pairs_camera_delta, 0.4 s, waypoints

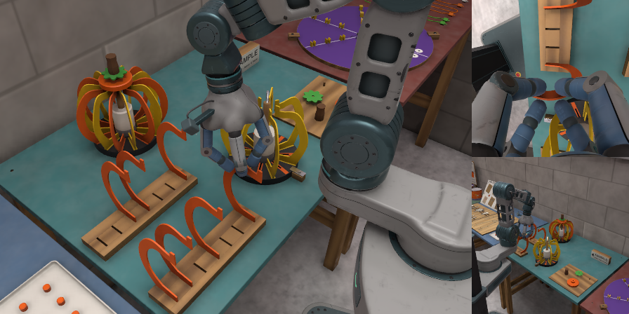R 8 9 841, 15 80 58, -10 -57 82, 22, tips 0 -20 157, 21 0 157, 0 21 157, -21 0 157. Base. Camera 748, 1 -73 -69

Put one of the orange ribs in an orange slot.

position x=+0 y=+0 z=+0 grip=-15 thumb thumb_x=+0 thumb_y=+8 thumb_z=+0 index index_x=-7 index_y=+0 index_z=+0 middle middle_x=+0 middle_y=-8 middle_z=+0 ring ring_x=+8 ring_y=+0 ring_z=+0 | base forward=+0 left=+0 turn_left=+0.0
